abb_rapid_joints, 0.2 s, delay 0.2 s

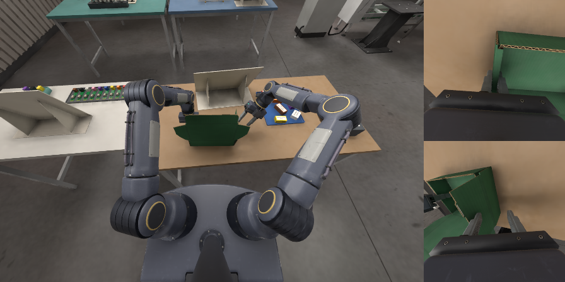R joints 27 60 31 69 -19 72 8, 539 -185 120, -23 50 -84, -12 -87 -48, 58. L joints -8 67 -8 68 -12 63 15, 537 131 43, -26 -1 -97, 1 -100 0, 9. Torso joints 578. Base. Head 0 60. Camera 41 -1 775, 49 0 -87, 0 -100 0
T_ROB_R: MoveAbsJ [26.6,59.6,31.2,69.0,-18.7,71.8,7.8], vmax, fine, tool0;
T_ROB_R: g_MoveTo 57.7;
T_ROB_L: MoveAbsJ [-8.5,67.3,-7.6,67.7,-12.1,62.6,15.0], vmax, fine, tool0;
T_ROB_L: g_MoveTo 9.3;
Set_torso [578.4];
Set_base [0.0,0.0,0.0];
Set_head [0.1,60.2];

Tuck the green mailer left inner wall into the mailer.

T_ROB_R: MoveAbsJ [22.2,61.5,30.5,70.8,-18.5,67.5,11.9], vmax, fine, tool0;
T_ROB_R: g_MoveTo 51.7;
T_ROB_L: MoveAbsJ [-8.5,67.4,-7.6,67.6,-12.1,62.7,15.1], vmax, fine, tool0;
T_ROB_L: g_MoveTo 8.5;
Set_base [-0.1,0.1,0.0];
